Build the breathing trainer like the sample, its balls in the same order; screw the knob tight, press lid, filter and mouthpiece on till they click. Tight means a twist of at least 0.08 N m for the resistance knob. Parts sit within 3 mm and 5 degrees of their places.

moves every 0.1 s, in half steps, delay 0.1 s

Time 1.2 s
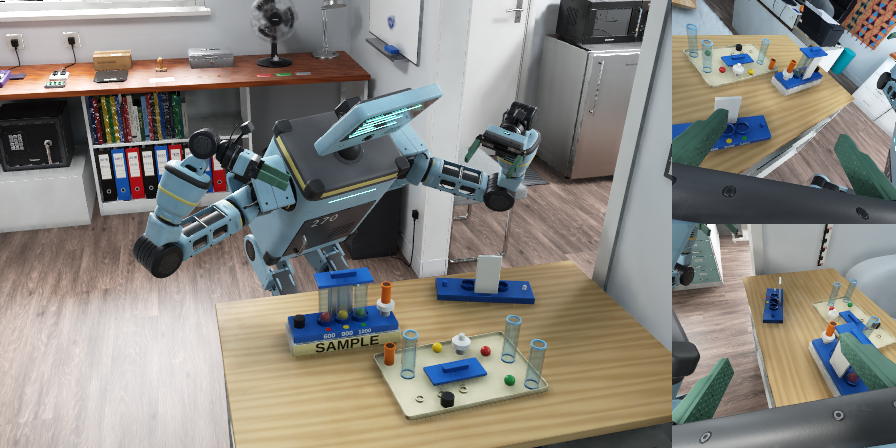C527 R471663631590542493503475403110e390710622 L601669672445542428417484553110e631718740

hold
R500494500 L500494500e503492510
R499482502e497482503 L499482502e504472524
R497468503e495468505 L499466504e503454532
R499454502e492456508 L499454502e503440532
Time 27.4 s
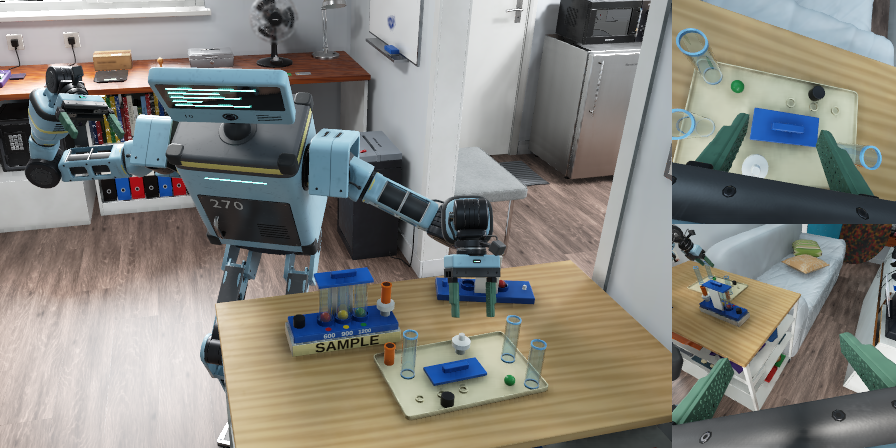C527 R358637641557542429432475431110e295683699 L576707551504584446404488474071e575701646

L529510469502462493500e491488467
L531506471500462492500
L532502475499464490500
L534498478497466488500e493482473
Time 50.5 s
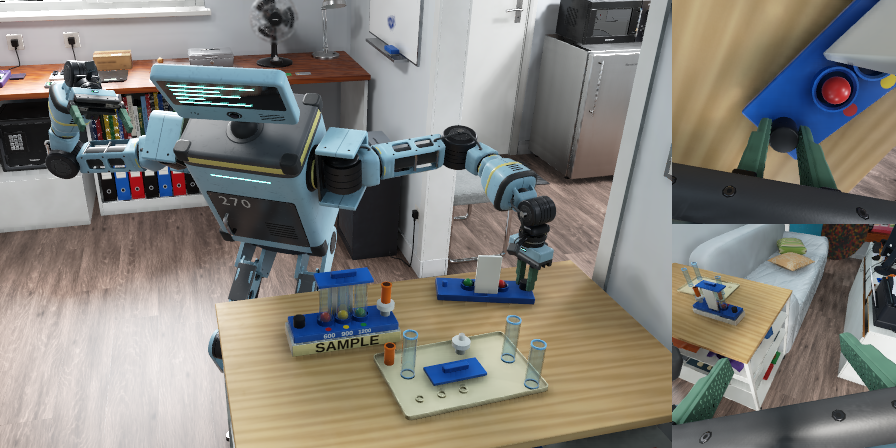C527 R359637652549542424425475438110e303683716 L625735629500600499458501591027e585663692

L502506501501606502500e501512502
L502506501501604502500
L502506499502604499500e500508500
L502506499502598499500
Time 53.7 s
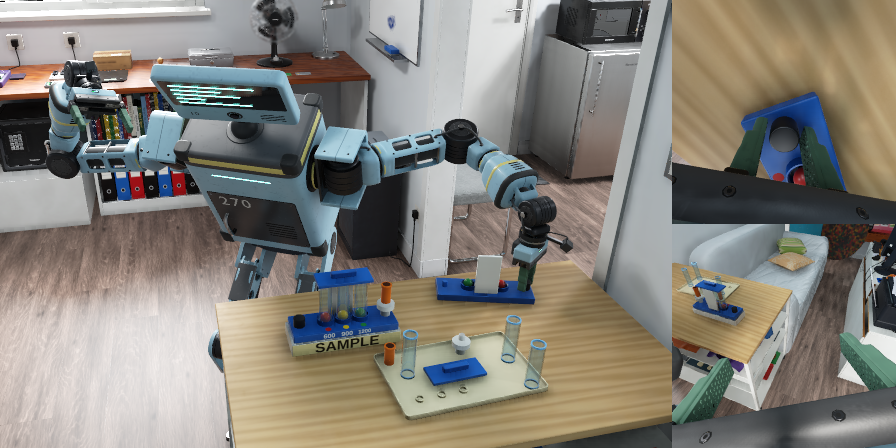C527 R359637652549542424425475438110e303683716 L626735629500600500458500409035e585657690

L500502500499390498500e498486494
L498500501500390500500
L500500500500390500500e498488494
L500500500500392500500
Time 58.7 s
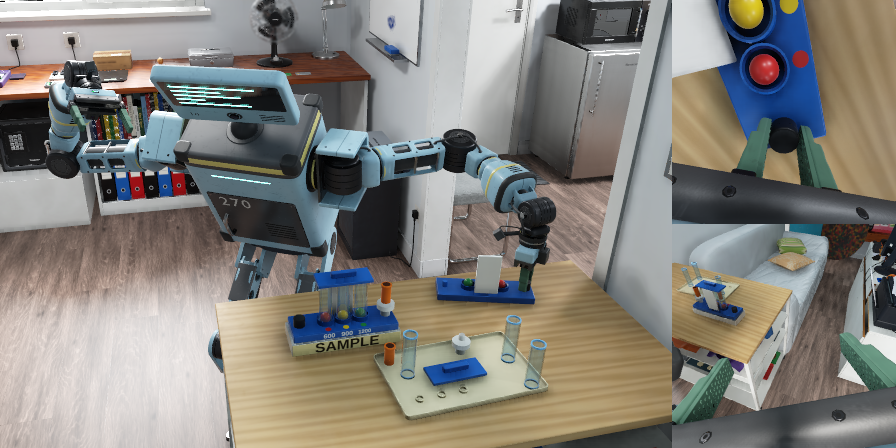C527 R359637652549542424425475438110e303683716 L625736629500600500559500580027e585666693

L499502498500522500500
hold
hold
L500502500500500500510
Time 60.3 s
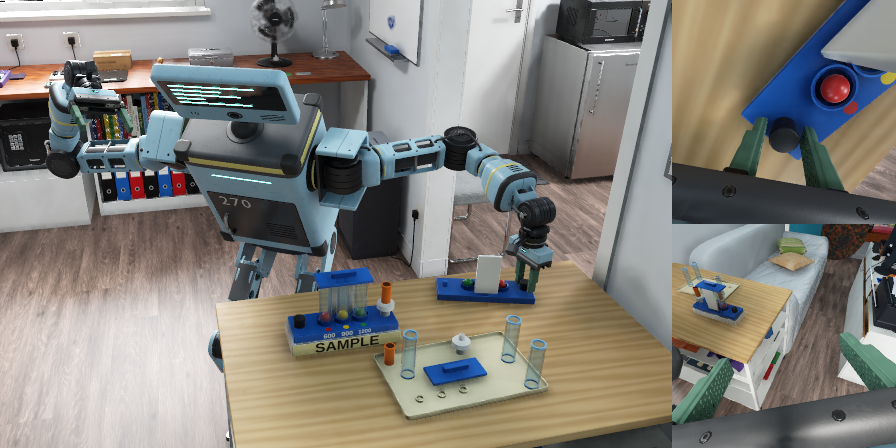C527 R359637652549542424425475438110e304683716 L625736629501600500437501578035e585663692

L500500500500396500500e499492498
L501500502501396498500
L500500500499396498500e499492498
L499500498500396500500
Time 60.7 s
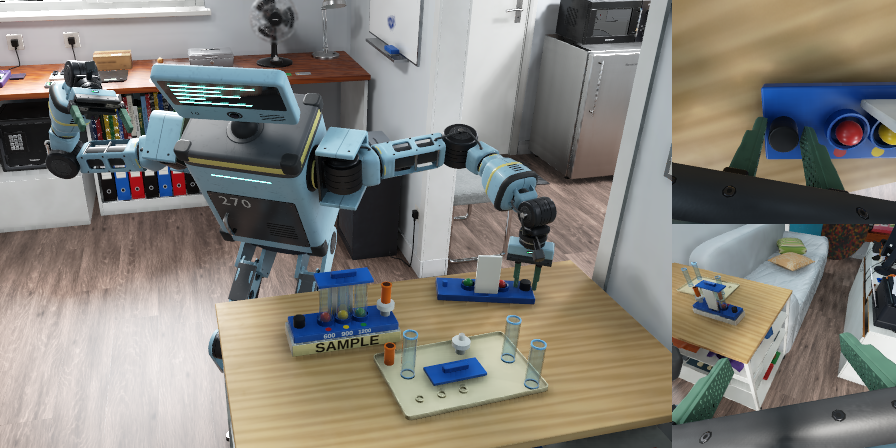C527 R359637652549542424425475438110e304683716 L625736629501600500402501520035e585662692

L500500500500396500500e499490496
L500500500499398498500
L500500500499396498500e499492498
L500500500500396500500
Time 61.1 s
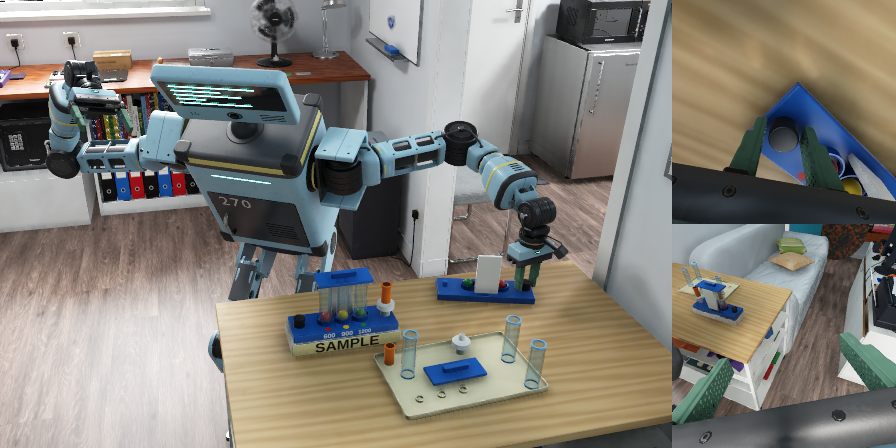C527 R359637652549542424425475438110e303683716 L625736629501600500416500446035e585659691

L500500500500396500500e499490496
L500500500499396498500
L500500500499396498500e499488496
L501500502500396500500
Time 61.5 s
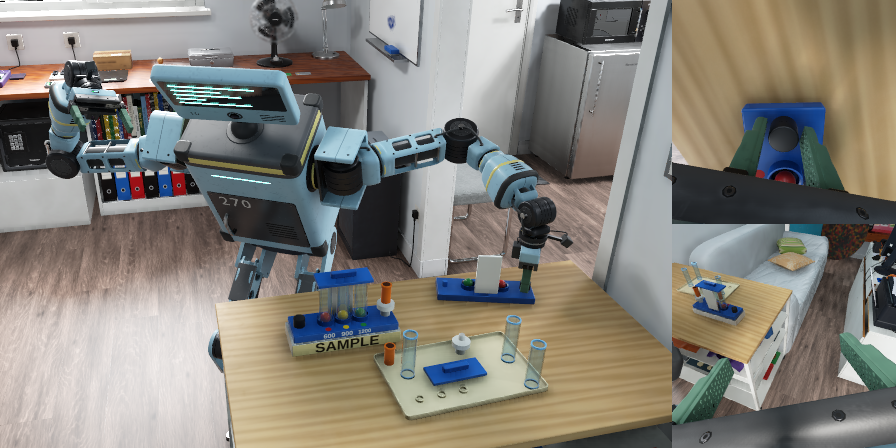C527 R359637652549542424425475438110e303683716 L625736629501600500479500402035e585657690

L500502500500396500500e498488494
L500500500500396500500
L500500500500396500500e496482495
L500500500499396498500
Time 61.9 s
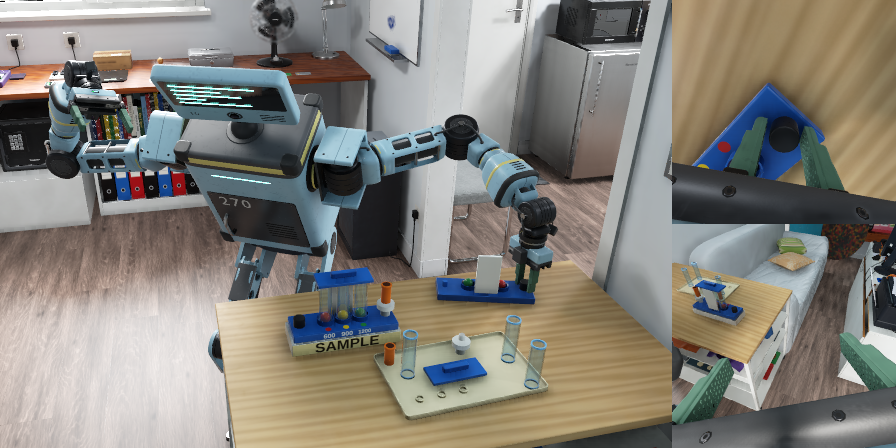C527 R359637652549542424425475438110e303683716 L625736629500600500554500416035e585654688

L500500500499396498500e500488492
L500500500500396500500
L500500500500396500500
L500500500500404500495e497484490
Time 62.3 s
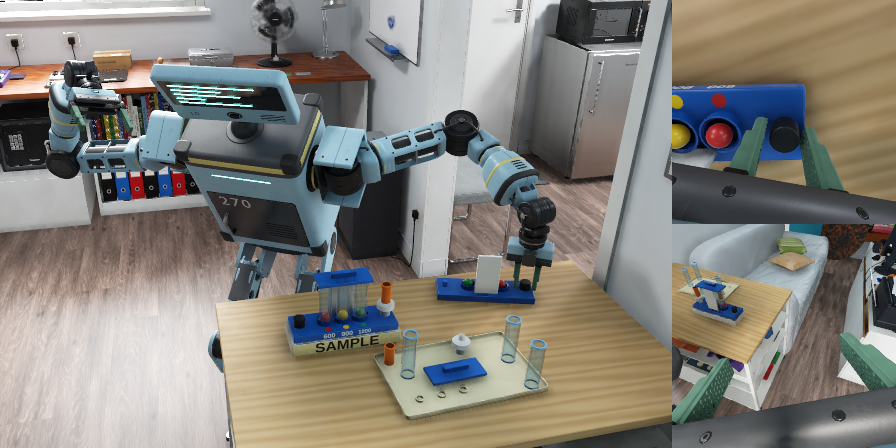C527 R359637652549542424425475438110e303683716 L626736629500600500599500489035e584649685

L500500500500440500500
L501500502500478500495
L500500500500496500495
L500500500500500500495
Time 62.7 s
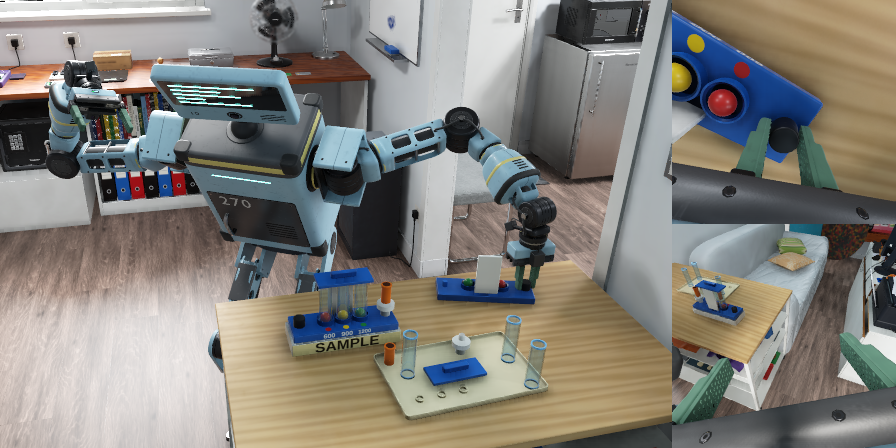C527 R359637652549542424425475438110e303683716 L626736629500600500597500525028e584648685

hold
L500500500500508500500
L500500500500544500500
L500502500500582500500e501516512
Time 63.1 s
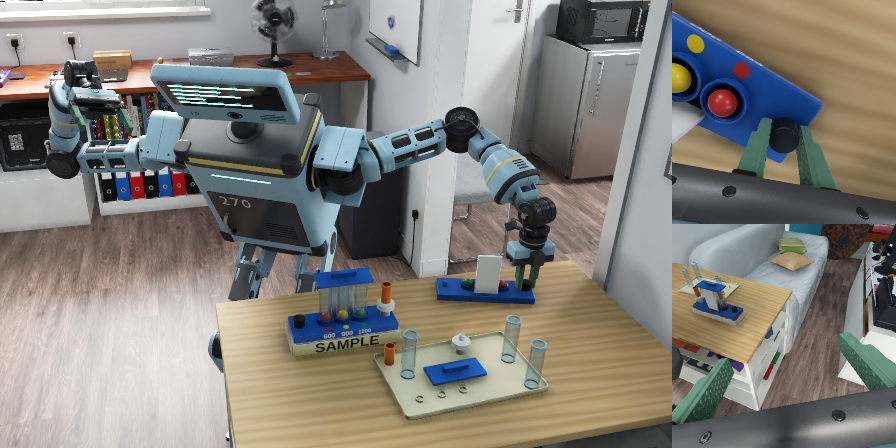C527 R359637652549542424425475438110e303683716 L626736629500600500597500523027e584648685

L500502500500600500500
L500504500500604500500e503520512
L498504501501604502500
L498504501501604502500e503520510
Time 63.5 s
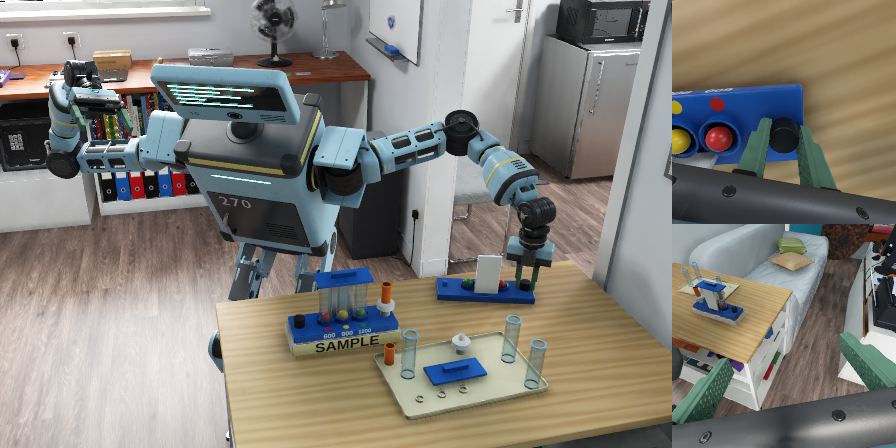C527 R359637652549542424425475438110e303683716 L626736629501600500590499456027e584651687

L498504501501604502500
L498504501501604502500e502520508
L498504501501604502500
L498504501502604501500e502516506
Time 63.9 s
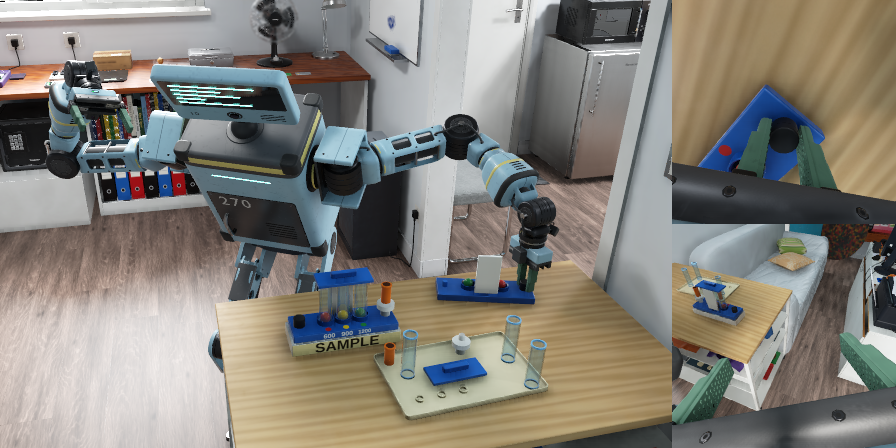C527 R359637652549542424425475438110e303683716 L626736629501600499533499406027e585655689

L498504501502604501500
L498504501501604502500e501514504
L498504501501604502500
L498502501502604499500e501512504
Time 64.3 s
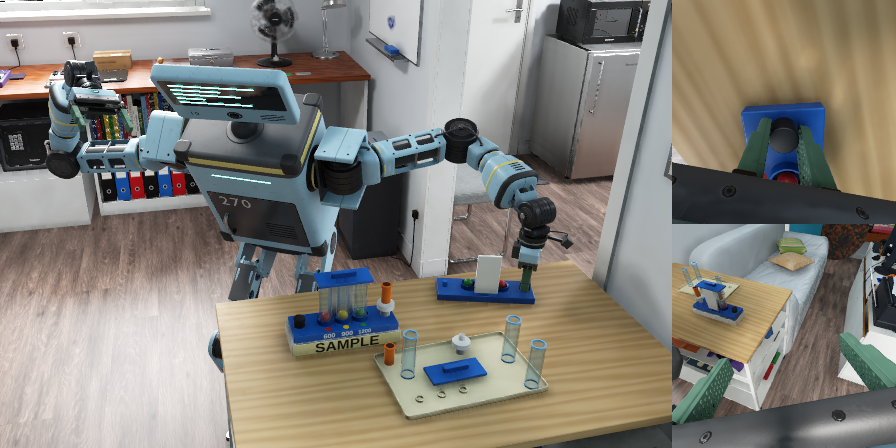C527 R359638652549542424425475438110e303683716 L626736629501600499457499410027e585658690

L498502501502602499500
L498502501501604502500e502518506
L498502501501606502500
L500502500501604502500
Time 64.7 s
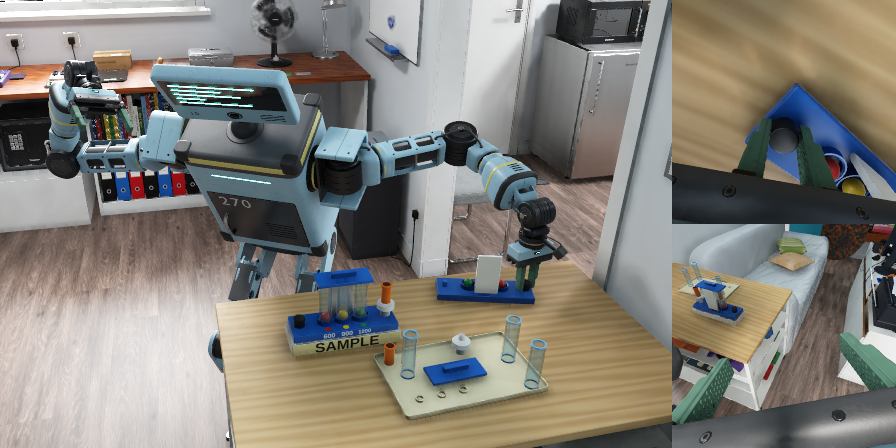C527 R359637652549542424425475438110e303683716 L625736629501600499406500466027e585661691

L500502500501604502500e501510502
L500502500500604500500
L500502500501604502500e501512502
L500502500502604501500
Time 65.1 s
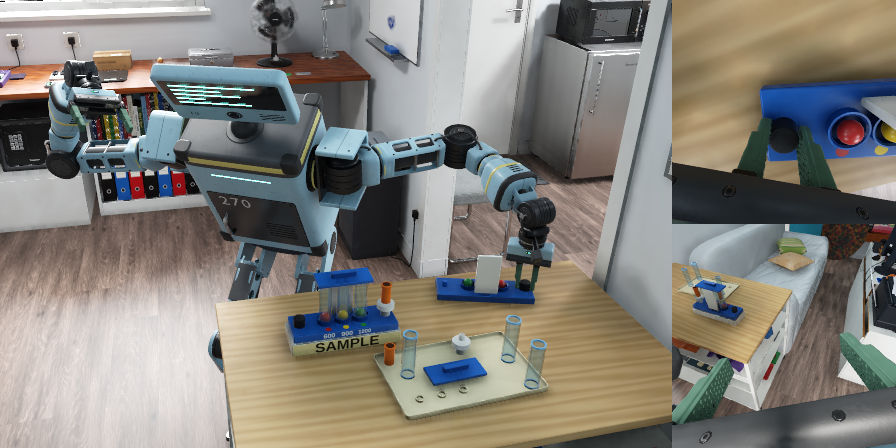C527 R359637652549542424425475438110e303683716 L625736629501600499410501543027e585662692

L500502500500604500500e501510502
L500502500501604502500
L502502499501604502500e501512502
L502502499500604500500
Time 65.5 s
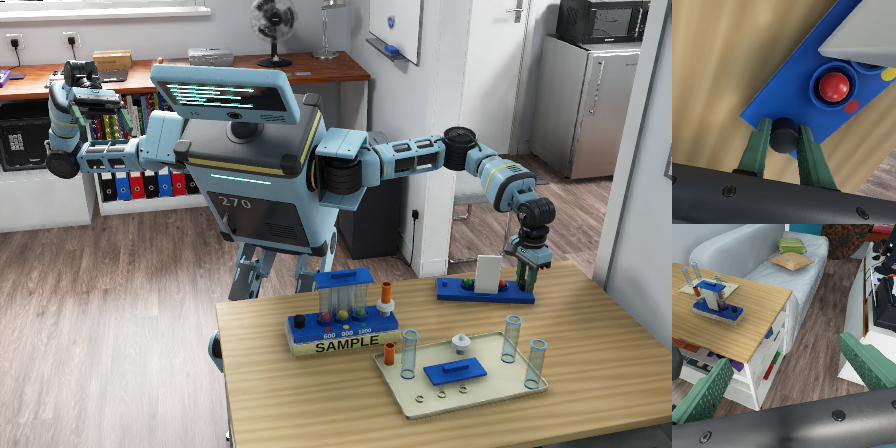C527 R359637652549542424425475438110e303683716 L625736629500600499475501597027e585665693

L502502499500604500500e500506500
L502502499502602499500
L502502499500602500500e501508502
L502502499500598500500
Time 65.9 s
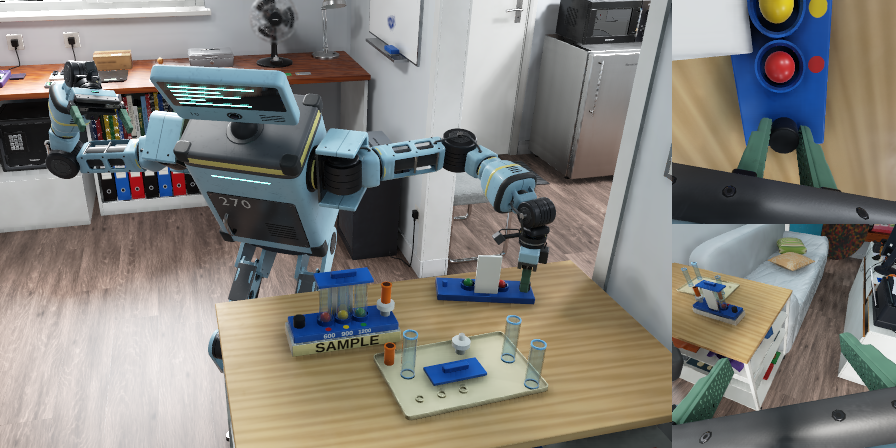C527 R359638652549542424425475438110e303683716 L625737629501600499541500591027e585666693

L500502500502562499500
hold
L499502498500504500500
L499502498500500500500
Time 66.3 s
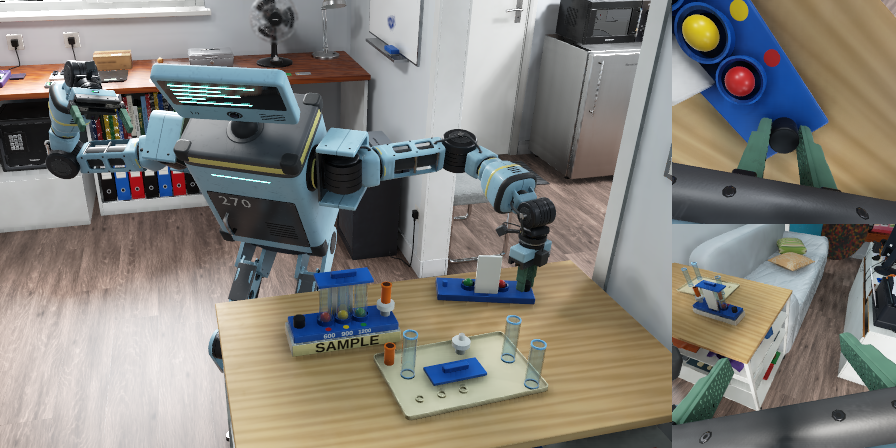C527 R359637652549542424425475438110e304683716 L625737629501600499578500562027e585666693

hold
L500502500500498500510
L500502500500500500508
hold
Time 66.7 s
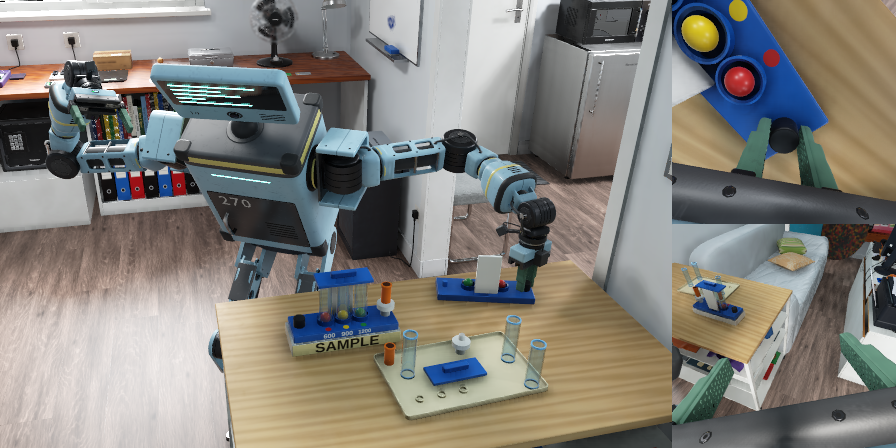C527 R359637652549542424425475438110e304683716 L625737629501600499578500562037e585666693

hold
L500500500500490500500e500506500
L500498500500454500500e500504500
L500496500500414500500
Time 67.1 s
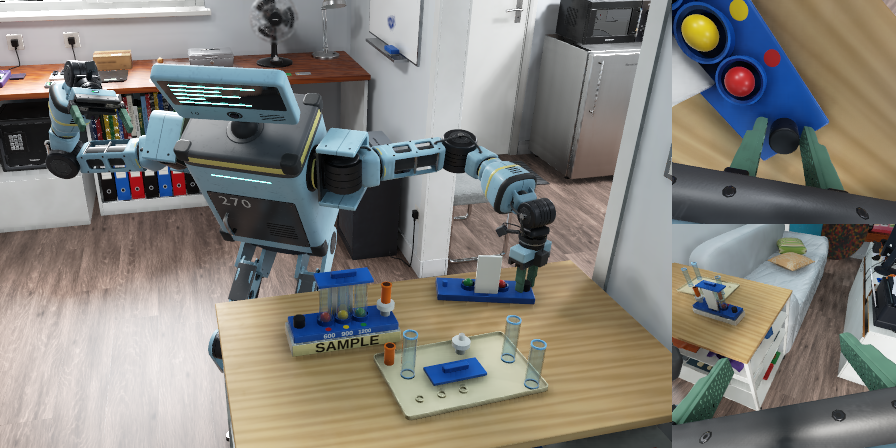C527 R359638652549542424425475438110e303683716 L625737629500600500574500567035e585667693

L500496500499394498500e500494500
L499498498499392498500
L500500500500390500500e499492498
L500500500500390500500
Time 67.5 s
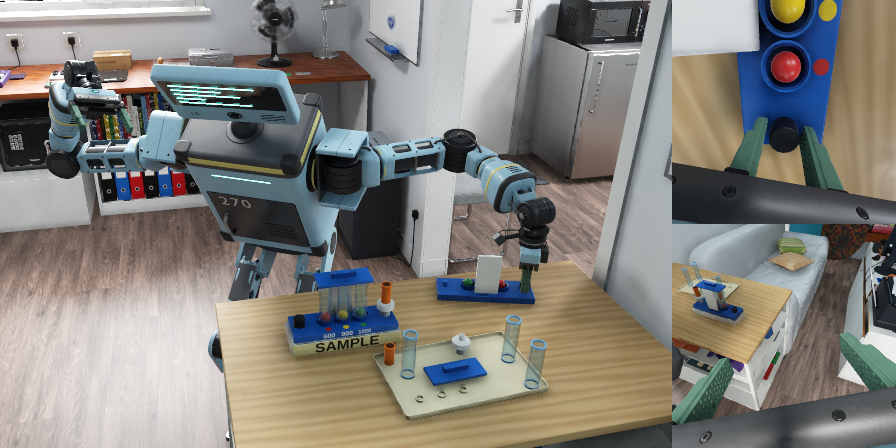C527 R359637652549542424425475438110e303683716 L625736629501600500506500600035e585665693

L500500500500390500500e500498500
L500500500499390498500
L500502500499390498500
L500500500499390498500e499492498
